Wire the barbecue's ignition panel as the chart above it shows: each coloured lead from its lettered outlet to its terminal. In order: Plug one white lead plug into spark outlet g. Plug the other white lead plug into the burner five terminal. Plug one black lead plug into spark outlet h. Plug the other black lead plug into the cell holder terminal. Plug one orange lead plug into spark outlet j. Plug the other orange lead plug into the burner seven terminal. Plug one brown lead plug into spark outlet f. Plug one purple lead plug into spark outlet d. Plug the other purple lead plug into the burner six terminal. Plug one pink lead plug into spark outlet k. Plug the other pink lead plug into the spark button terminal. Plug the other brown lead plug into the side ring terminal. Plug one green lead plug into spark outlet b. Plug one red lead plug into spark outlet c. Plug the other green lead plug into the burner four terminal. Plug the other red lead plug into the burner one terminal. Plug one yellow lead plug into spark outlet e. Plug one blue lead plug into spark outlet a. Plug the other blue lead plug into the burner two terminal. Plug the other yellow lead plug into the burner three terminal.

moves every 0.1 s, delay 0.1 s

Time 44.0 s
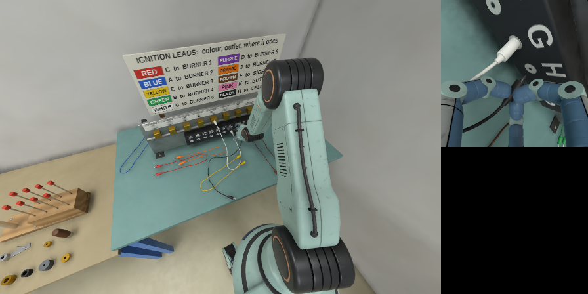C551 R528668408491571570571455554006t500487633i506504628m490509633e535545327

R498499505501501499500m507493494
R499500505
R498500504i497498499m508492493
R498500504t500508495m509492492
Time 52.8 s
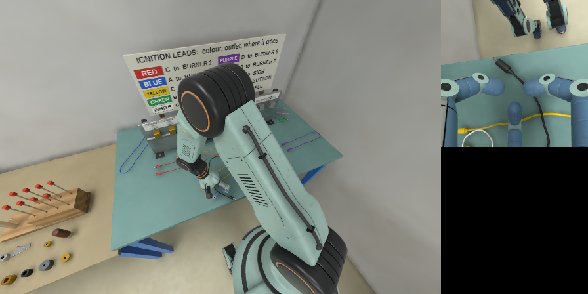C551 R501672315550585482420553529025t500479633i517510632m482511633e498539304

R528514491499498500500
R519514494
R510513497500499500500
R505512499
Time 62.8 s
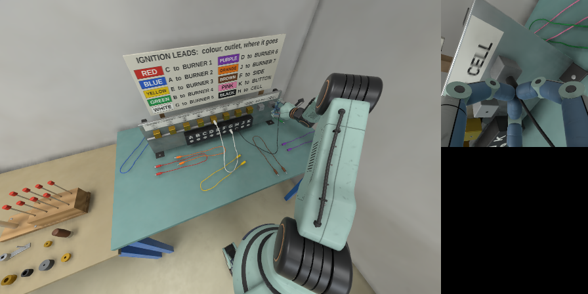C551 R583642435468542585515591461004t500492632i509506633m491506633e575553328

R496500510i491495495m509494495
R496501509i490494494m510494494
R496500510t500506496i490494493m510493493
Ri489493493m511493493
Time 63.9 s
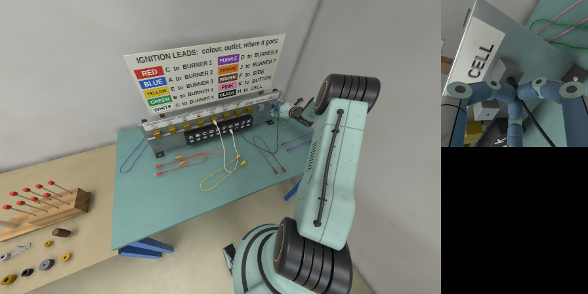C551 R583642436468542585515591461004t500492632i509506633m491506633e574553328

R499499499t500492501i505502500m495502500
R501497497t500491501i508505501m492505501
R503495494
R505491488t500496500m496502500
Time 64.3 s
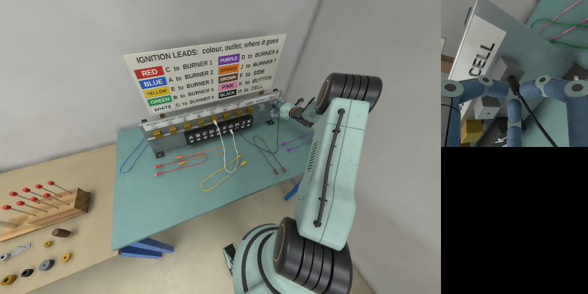C551 R583641435468542585515591461020t500482633i516509633m485509633e575552327

R504487481499500500500i502501500
R494487468496500502500
R482490457492500503500
R471496454489499504500
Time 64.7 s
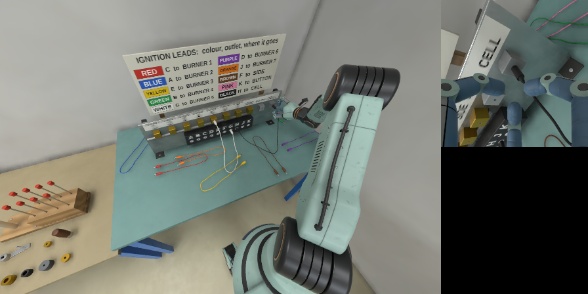C551 R582637424468545583513589457026t500479633i518511633m482510632e572541320

R464502455487498504500
R460506458486496504500
R459507460487495503500
R458508460487495503500
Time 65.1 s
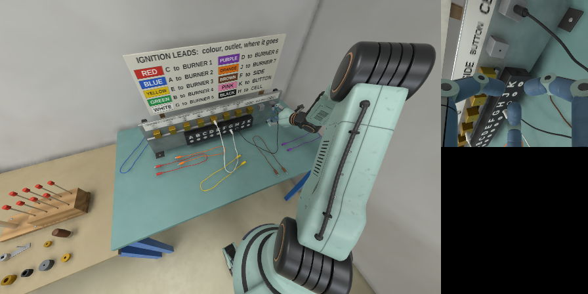C551 R567637404463557573510581442026t500479633i518511633m482510632e565530312

R457509461487494503500
R456510462487493502500
R456511463488493501500
R456511463488493501500
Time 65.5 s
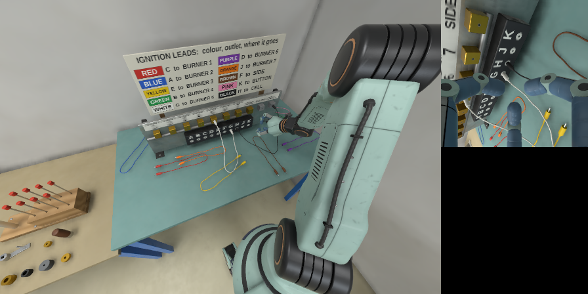C551 R548642387455568559513570430026t500479633i518511633m482510632e557525307

R456511463488492501500
R456511463488490500500
R456512465489490499500
R455513465490490499500
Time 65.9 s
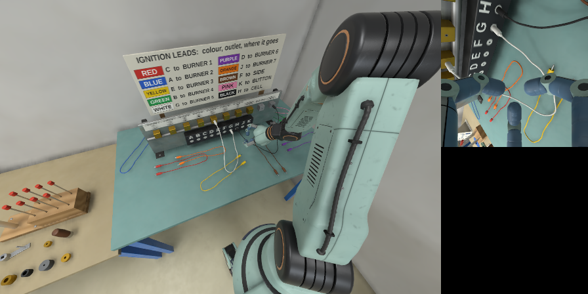C551 R529646370449576541522557421026t500479633i518511633m482510632e549522304

R455513465490489499500
R456513465490488498500
R456514465491487497500
R456515465492486497500
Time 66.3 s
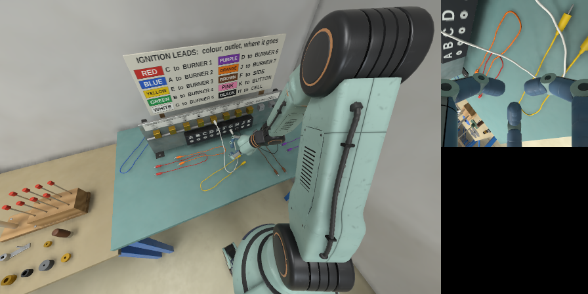C551 R509652355447582521537545419026t500479633i518511633m482510632e540522304

R456515465492486497500
R456516466493486496500
R456518466494485496500
R457521467494485496500
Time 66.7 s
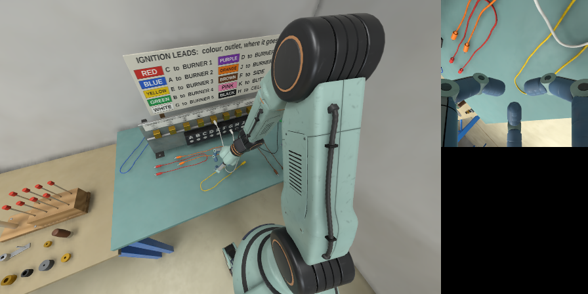C551 R490659339450586501556534424026t500479633i518511633m482510632e529525306

R459523470494486496500
R470523478495490497500
R482521486496494499500
R492513494498497500500
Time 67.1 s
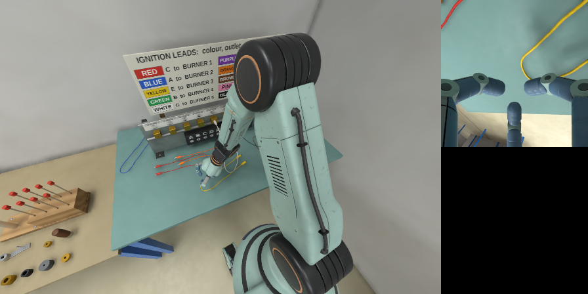C551 R476669327456589485571524434026t500479633i518511633m482510632e517532310

hold
hold
hold
R494509498
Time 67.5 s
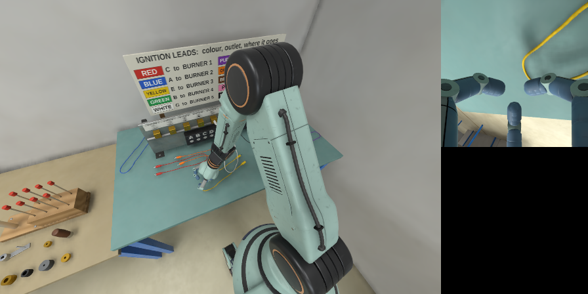C551 R474671326456588484572524434026t500479633i518511633m482510632e516533311

R489518496
R491519497
R497516500500500500500
R500512500
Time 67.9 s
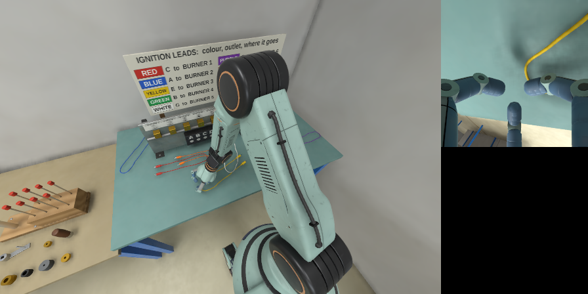C551 R471678325456588484572524434026t500479633i518511633m482510632e512539315

R501509500
hold
hold
hold
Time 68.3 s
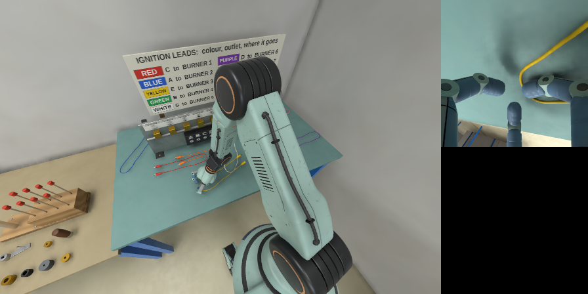C551 R471680325457589484572523435024t500479633i516509631m482510632e511540316

Ri503502502
Ri504502503
R499501499
Ri505503503
hold
R499502500i504503503
R495502497i504503503
R489502491i505503503
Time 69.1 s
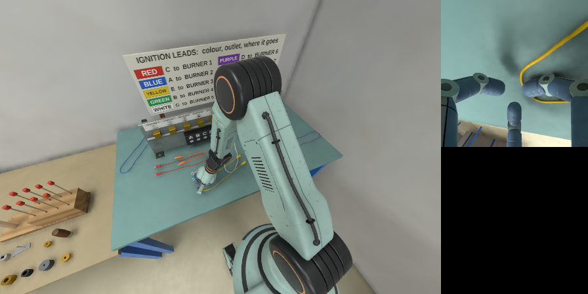C551 R471680325457589484572523435025t500479633i517510632m482510632e511540315

R483502486
R479502483
R477502482i501503502
R475501482
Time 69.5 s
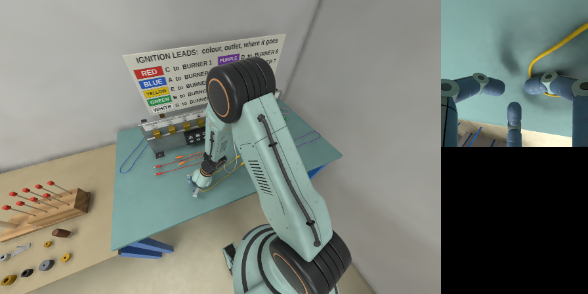C551 R464680319457589484572523435027t500479633i521510633m482510632e505540311

R474501481i500503502
R472501481i499502501
R471501480i499501501
R470501480i499501500
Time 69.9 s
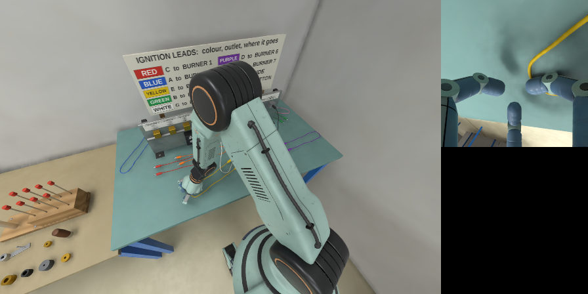C551 R454680311457589484572523435027t500479633i520512634m482510632e498540306

R469501480i499500500
R468501480i499500500
R467501480
R466501480i499500500
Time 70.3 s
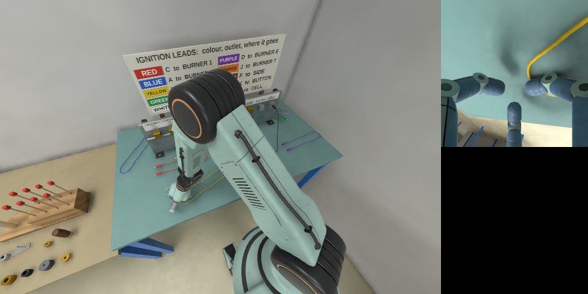C551 R441680303457589484572523435026t500479633i518512633m482510632e490541299

R466501481
R466501481499500502500i500499500
R466501481
R465501482
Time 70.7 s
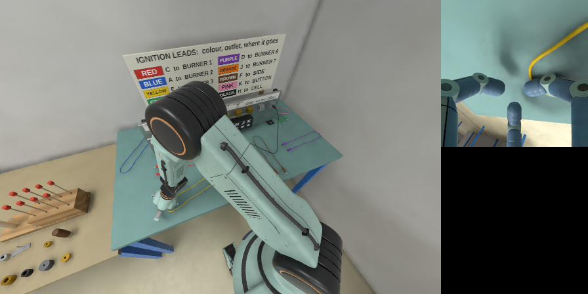C551 R427680295457589484572523435025t500479633i517510633m482510632e483544293

R465501483
R466501483
R466500484i501501501
R467501485
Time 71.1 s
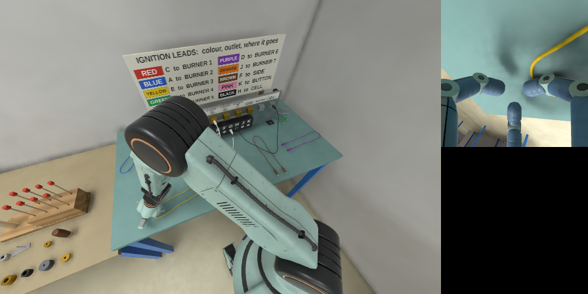C551 R413680288457589484572523435025t500479633i517510632m482510632e477547287

R468501486i502501501
R470501487i502502501
R471501487
R472500488
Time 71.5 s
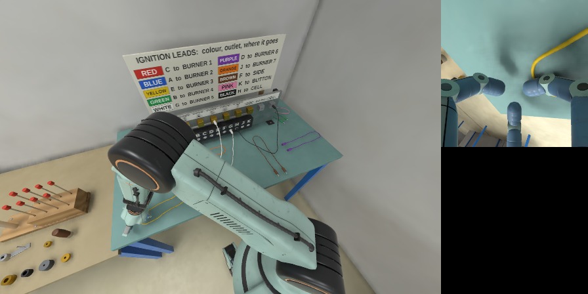C551 R400680282457589484572523435025t500479633i518510632m482510632e472551282

R473501489
R475501491
R481501493
R490501496
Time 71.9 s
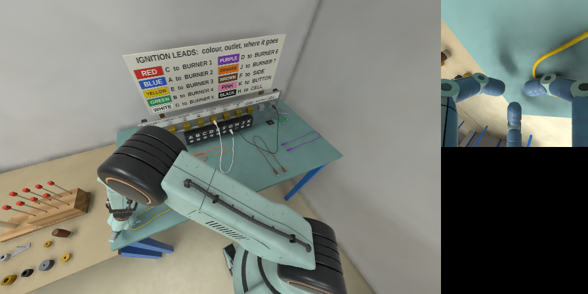C551 R391680278457589484572523435026t500479633i518511632m482510632e468554279

hold
R497501500
R497501500
hold
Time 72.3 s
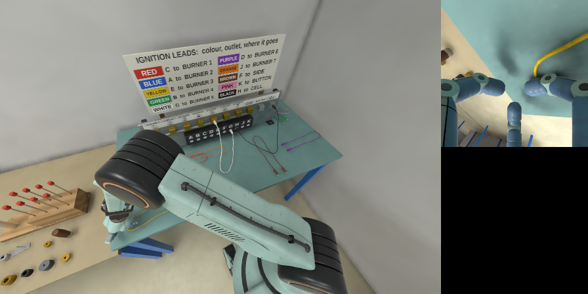C551 R390680277457589484572523435026t500479633i518511633m482510632e468555279

R498497500i501500501
R498491500
R498482500500500500500
R499473499i499499499
R506473500498503499500
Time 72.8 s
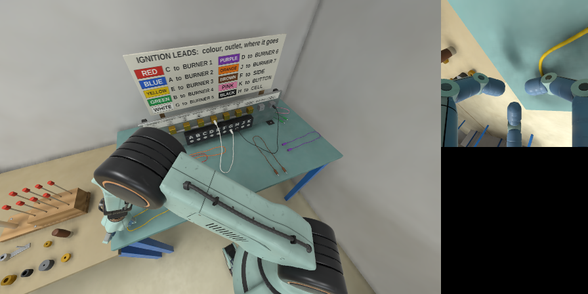C551 R389675277457589484572523435026t500479633i519511633m482510632e471550278

R517477502495509497500
R523484506491515495500
R521491512489520495500
R518496518489522494500
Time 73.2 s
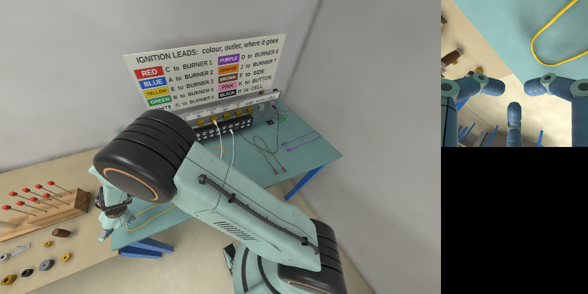C551 R396666279458589483561514422026t500479633i518510632m482510632e477542279

R517497520489522494500
R516497521488523494500
R516498521489523494500
R516498521489523495500
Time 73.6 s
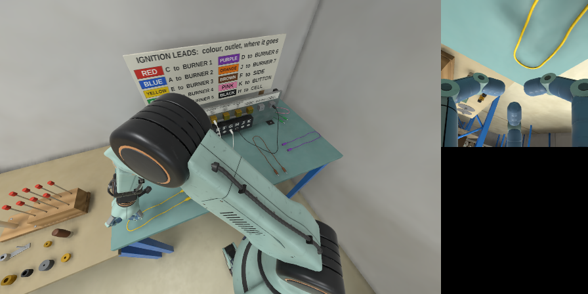C551 R403665287460590482531495405026t500479633i518510632m482510632e482540284

R515498522489523495500
R515499523489523495500
R516500523489524495500
R515500523489524495500
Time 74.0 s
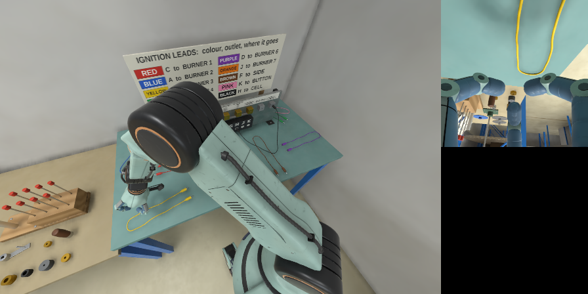C551 R410664297460590481495478403026t500479633i518510632m482510632e486538289

R515499523490523495500
R515499524490523495500
R515499524490523496500
R514500524489523496500
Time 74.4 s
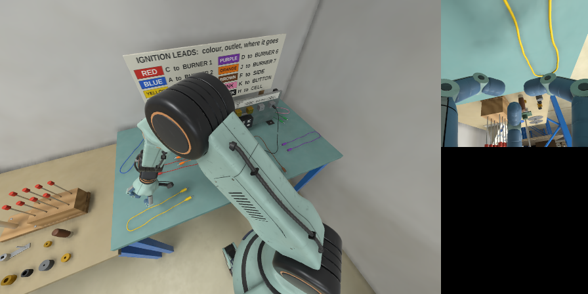C551 R417663307460590482460465415026t500479633i518510632m482510632e490538294

R515501524489524496500
R515501524490524496500
R514500524490523496500
R514500524489523497500
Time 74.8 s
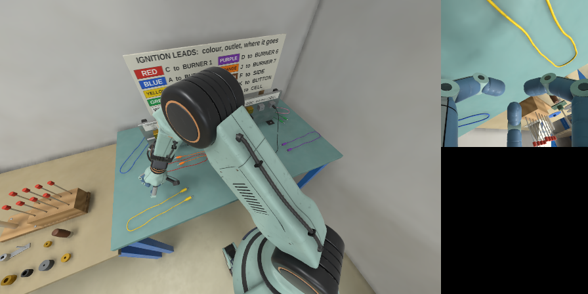C551 R423663318458589482431456442026t500479633i518510632m482510632e494538299

R514501525489524497500
R514501526490524497500
R515501526490523497500
R515501526489523497500
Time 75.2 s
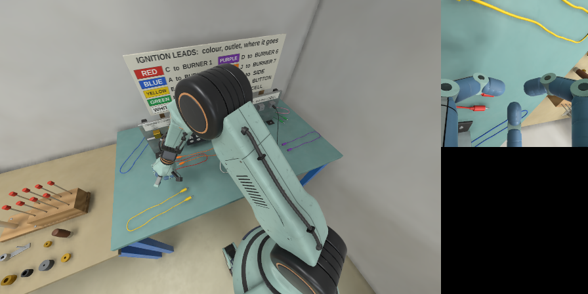C551 R429664329456588483414453477026t500479633i518510632m482510632e498539304

R514502526489524497500
R514502526489524498500
R514502526489524498500
R514502527489523498500
